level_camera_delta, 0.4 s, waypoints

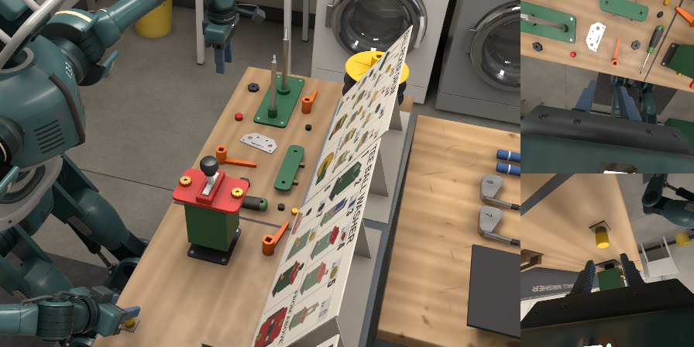R -267 1062 711, 37 70 61, -85 0 52, 46. L -79 839 1256, 0 100 1, -30 1 -96, 39. Base. Camera 1137, 1 69 72, 100 -1 0

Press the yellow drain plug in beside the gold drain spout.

R501524499500500499500 L500500500 B500500500
